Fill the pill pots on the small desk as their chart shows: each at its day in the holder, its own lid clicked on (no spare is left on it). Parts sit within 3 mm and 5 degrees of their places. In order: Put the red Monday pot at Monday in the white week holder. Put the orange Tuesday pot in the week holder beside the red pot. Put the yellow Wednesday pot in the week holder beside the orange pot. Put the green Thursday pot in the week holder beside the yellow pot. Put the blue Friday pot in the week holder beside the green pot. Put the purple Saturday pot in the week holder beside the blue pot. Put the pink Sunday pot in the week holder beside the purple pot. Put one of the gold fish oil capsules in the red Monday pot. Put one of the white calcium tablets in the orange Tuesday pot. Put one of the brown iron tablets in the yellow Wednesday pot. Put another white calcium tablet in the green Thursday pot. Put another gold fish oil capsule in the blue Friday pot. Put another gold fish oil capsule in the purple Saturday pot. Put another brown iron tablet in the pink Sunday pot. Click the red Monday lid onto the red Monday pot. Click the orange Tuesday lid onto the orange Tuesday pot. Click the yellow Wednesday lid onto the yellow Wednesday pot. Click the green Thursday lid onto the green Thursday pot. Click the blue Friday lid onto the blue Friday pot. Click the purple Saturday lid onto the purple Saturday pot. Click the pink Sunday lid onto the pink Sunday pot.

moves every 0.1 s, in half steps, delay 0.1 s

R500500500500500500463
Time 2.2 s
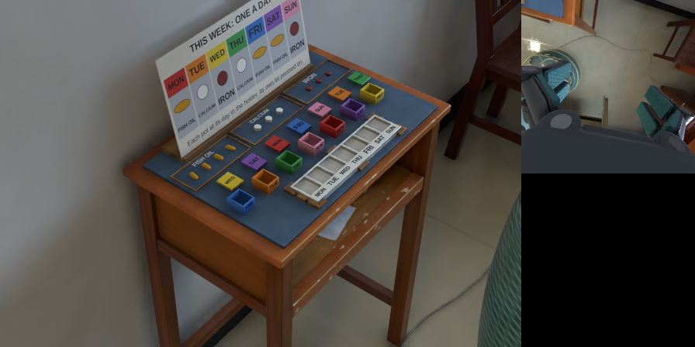C542 R636719638500600500567500574112e600624529

R489500494500496500500e511494491
R473498487500490500500e517490480
R450498476500480500500e531482463
R423500464500470500500e542476449
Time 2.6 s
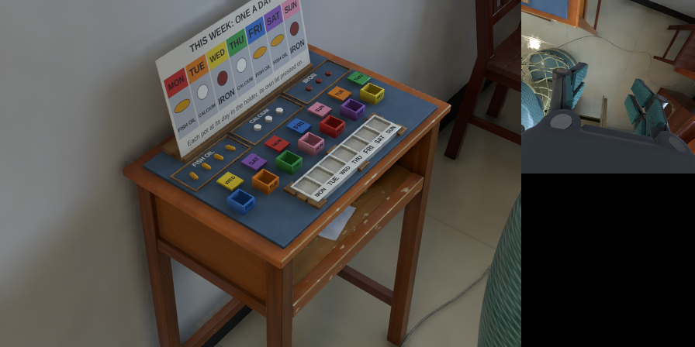C542 R630719635500600500561500579075e603622525

R409498458500464500500e545476446
R404498458499462501500e546480453
R404500458499462501500e555480464
R429500469500472503500e542484477
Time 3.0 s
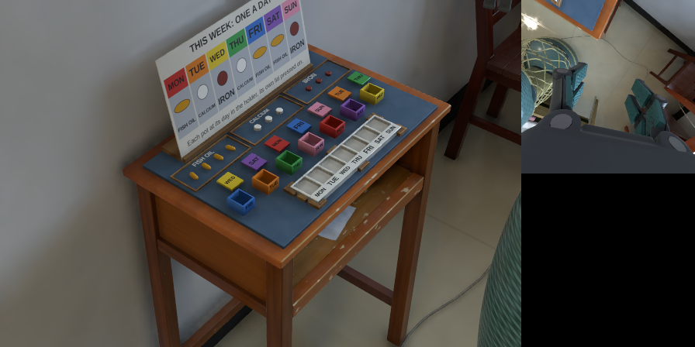C542 R610719626501600500537500593075e613618514

R469498486500488503500e520492491
Re508496500
R500500500
hold
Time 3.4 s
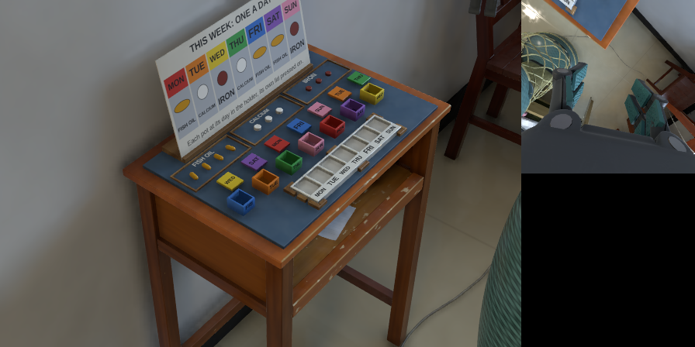C542 R606719625500600500532500595075e615617513

hold
hold
hold
R497504500499498499500
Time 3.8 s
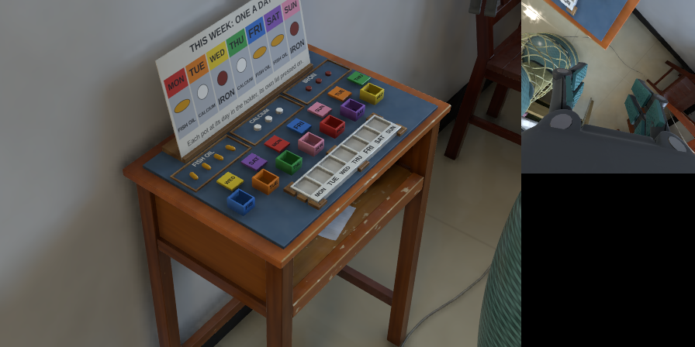C542 R606719625500600500532500595075e615616513

R490510499497494497500e501500510
R482522499497490494500e504500518
R473532496496486493500e504500527
R462540493493482493500e504500535
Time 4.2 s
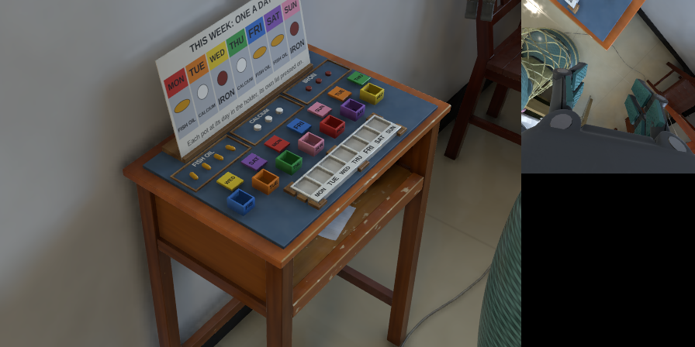C542 R602724624504600497525502597075e616617517

R453546490491478492500e507500544
R446554489491474489500e510502552
R439558485491470489500e510504558
R431560479491464492500e513504564
